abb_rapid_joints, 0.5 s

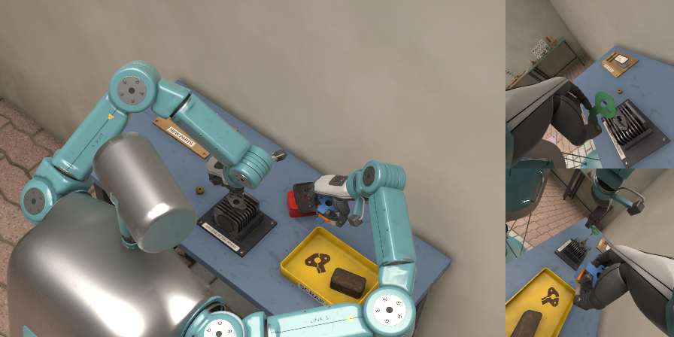R joints 115 48 -89 93 126 -74 -47, 509 -167 194, 0 0 -100, -1 100 0, 49, tips 15 14 125, 21 78 126, 5 78 125. L joints 148 -5 -120 99 126 -95 172, 426 53 173, 10 0 -99, 0 -100 0, 5, tips 18 -32 107, 19 -60 108, 7 -44 65. Torso joints 209. Base. Camera -411 -739 1680, 48 41 -78, 66 -75 1
T_ROB_R: MoveAbsJ [115.3,48.5,-89.0,93.1,125.8,-73.7,-46.7], vmax, fine, tool0;
T_ROB_R: g_MoveTo 49.5;
T_ROB_R: Set_thumb [15.4,13.7,124.6];
T_ROB_R: Set_index [21.1,77.8,125.5];
T_ROB_R: Set_middle [4.7,78.5,125.2];
T_ROB_L: MoveAbsJ [148.2,-5.0,-119.9,99.0,125.8,-94.7,172.2], vmax, fine, tool0;
T_ROB_L: g_MoveTo 4.8;
T_ROB_L: Set_thumb [18.0,-32.0,106.8];
T_ROB_L: Set_index [18.5,-59.8,108.3];
T_ROB_L: Set_middle [6.6,-43.8,65.3];
Set_torso [209.0];
Set_base [0.0,0.0,0.0];

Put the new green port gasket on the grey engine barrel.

T_ROB_R: MoveAbsJ [115.2,48.5,-89.0,93.2,125.8,-73.7,-46.7], vmax, fine, tool0;
T_ROB_R: g_MoveTo 34.3;
T_ROB_R: Set_thumb [16.3,24.8,123.5];
T_ROB_R: Set_index [19.9,71.1,124.7];
T_ROB_R: Set_middle [5.1,75.2,124.5];
T_ROB_L: MoveAbsJ [142.3,-4.6,-118.4,97.3,123.5,-97.8,172.0], vmax, fine, tool0;
T_ROB_L: g_MoveTo 0.0;
T_ROB_L: Set_thumb [18.5,-34.6,105.3];
T_ROB_L: Set_index [19.1,-56.5,106.4];
T_ROB_L: Set_middle [6.5,-43.8,65.2];
Set_base [0.0,0.1,0.0];
